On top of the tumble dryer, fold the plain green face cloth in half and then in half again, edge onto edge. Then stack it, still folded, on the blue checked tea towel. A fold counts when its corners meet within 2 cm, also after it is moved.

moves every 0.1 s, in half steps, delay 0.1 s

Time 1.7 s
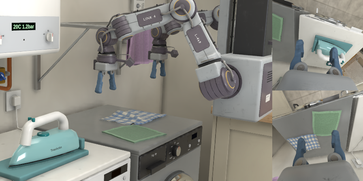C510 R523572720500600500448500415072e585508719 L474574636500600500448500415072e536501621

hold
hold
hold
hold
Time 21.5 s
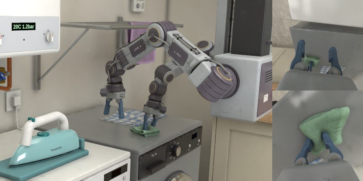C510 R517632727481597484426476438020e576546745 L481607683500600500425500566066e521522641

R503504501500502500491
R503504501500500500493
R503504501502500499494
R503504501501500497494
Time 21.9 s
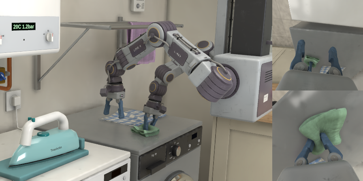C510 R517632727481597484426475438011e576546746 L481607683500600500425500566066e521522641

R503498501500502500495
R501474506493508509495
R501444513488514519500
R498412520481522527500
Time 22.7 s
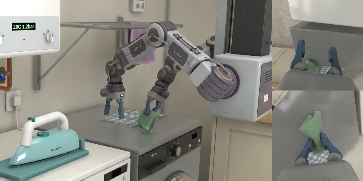C510 R517614731460589477424454454009e590540754 L481607683500600500425500566066e521522641

R499468505493508511500
hold
hold
hold
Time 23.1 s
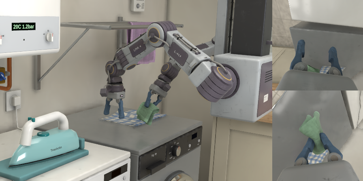C510 R516608732453585476425447460009e596539757 L481607683500600500425500566066e521522641

hold
hold
hold
hold
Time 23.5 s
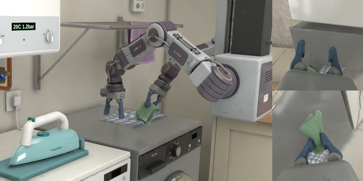C510 R516608732453585476425447460009e596539757 L481607683500600500425500566066e521522641

hold
hold
R498500501498502501500
hold
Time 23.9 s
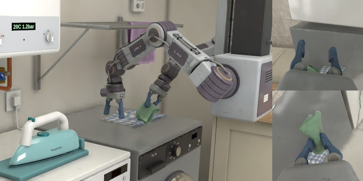C510 R516608732453585476425447460009e596539757 L481607683500600500425500566066e521522641

hold
hold
hold
hold
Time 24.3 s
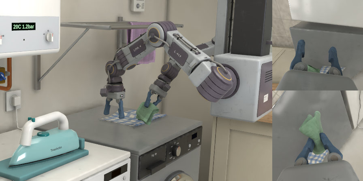C510 R516608732453585476425447461009e596539757 L481607683500600500425500566066e521522641

hold
hold
hold
hold
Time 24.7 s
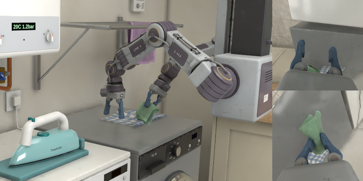C510 R516608732453585476425447461009e596539757 L481607683500600500425500566066e521522641

hold
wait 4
R491498536499516503500
R479494575499532505500
R468492619499550510500
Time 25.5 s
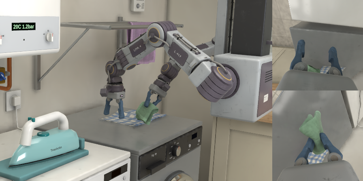C510 R516608734452585477424447463009e596539757 L481607683500600500425500566066e521522641

R461490643500560512500
R457490660501568513500e496522505
R457490671503572512500e481524499
R456490674503574512500e465526492
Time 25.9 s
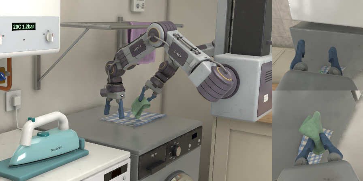C510 R509607757442581495419442490009e597541758 L481607683500600500425500566066e521522641

R459490670503572512500e451524484
R461492655500568512500e445526477
R465494639502560511500e433532470
R471500621502554511500e428544464
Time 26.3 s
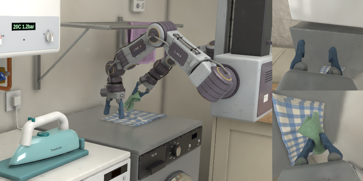C510 R502605785440578518425437521009e590545756 L481607683500600500425500566066e521522641

R475508607502548508500
R482520587501540506500
R487528565501530506500e425578435
R501536530e480538482
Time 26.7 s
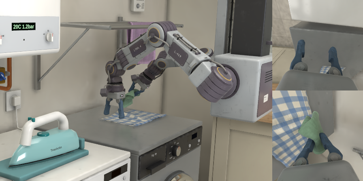C510 R498607802444576533435435539009e577554748 L481607683500600500425500566066e521522641

R516542500
R532550479499504498500
R542556468494502494500
R541562467489500485500
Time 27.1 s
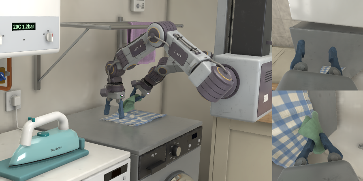C510 R501615803445575537438434542009e577557748 L481607683500600500425500566066e521522641

R538564473484500481500
R537562476485500479500
R536554474486500480500
R536542474490500483500
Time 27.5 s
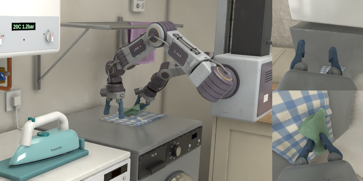C510 R507625798453582532432443546009e581558751 L481607683500600500425500566066e521522641

R530526480493500488521
R520512486495500491500
hold
hold
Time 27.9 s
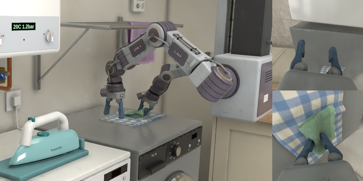C510 R512629795458586528428449547015e582558752 L481607683500600500425500566066e521522641

R500500500
hold
hold
hold
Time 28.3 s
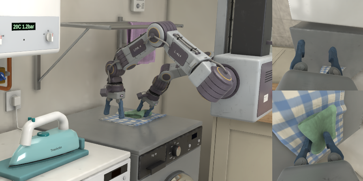C510 R512629795459587528428450548030e582558752 L481607683500600500425500566066e521522641

R516494491502500503504
R532488479503500505508
R546480471504500507500
R549472464504500507511
R545456466498500501500
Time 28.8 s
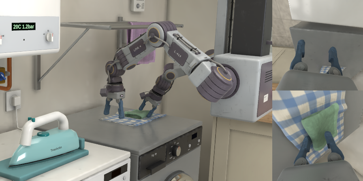C510 R516628793457585529429448547038e589555757 L481607683500600500425500566066e521522641

R542438468494500494510
R538418473488500484500
R536404474484500477510
R532402479482500473500
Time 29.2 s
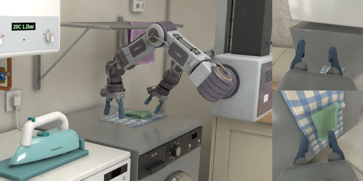C510 R523619787458586528428450548052e598548760 L481607683500600500425500566066e521522641

R527412482483500475500
R518440487
R509468492494500490500
hold
